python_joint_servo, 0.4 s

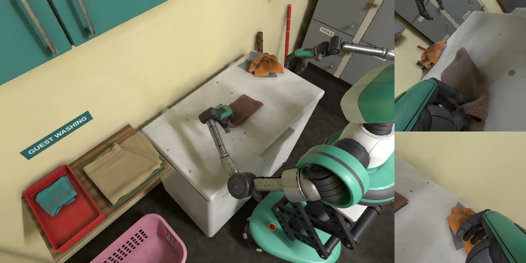R joints 53 87 -46 121 72 -50 34, 494 -303 1002, 11 14 -98, 99 12 12, 49, tips 14 15 124, 21 79 125, 4 79 125, -13 80 122, -28 82 110. L joints 48 29 -33 77 83 -76 -69, 560 110 869, 13 -16 -98, -3 99 -16, 0, tips 20 -47 121, 29 -61 126, 3 -54 123, -13 -53 122, -28 -55 109. Torso joints 258. Base. Camera 50 695 1906, 44 -35 -83, -66 -75 -4
right.servo_j([0.933, 1.519, -0.805, 2.112, 1.265, -0.870, 0.595])
right.gripper.move(0.049)
right.move_thumb(0.014, 0.015, 0.124)
right.move_index(0.021, 0.079, 0.125)
right.move_middle(0.004, 0.079, 0.125)
right.move_ring(-0.013, 0.080, 0.122)
right.move_little(-0.028, 0.082, 0.110)
left.servo_j([0.841, 0.501, -0.583, 1.345, 1.441, -1.332, -1.201])
left.gripper.move(0.000)
left.move_thumb(0.020, -0.047, 0.121)
left.move_index(0.029, -0.061, 0.126)
left.move_middle(0.003, -0.054, 0.123)
left.move_ring(-0.013, -0.053, 0.122)
left.move_little(-0.028, -0.055, 0.109)
torso.move(0.258)
base.move(0.000, 0.000, 0.000)

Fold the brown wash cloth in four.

right.servo_j([0.933, 1.520, -0.805, 2.111, 1.266, -0.869, 0.594])
right.move_thumb(0.015, 0.015, 0.124)
right.move_little(-0.028, 0.081, 0.109)
left.servo_j([0.866, 0.499, -0.597, 1.368, 1.419, -1.350, -1.157])
left.move_thumb(0.021, -0.079, 0.101)
left.move_index(0.019, -0.035, 0.115)
left.move_middle(0.004, -0.047, 0.120)
left.move_ring(-0.013, -0.052, 0.122)
left.move_little(-0.028, -0.054, 0.109)
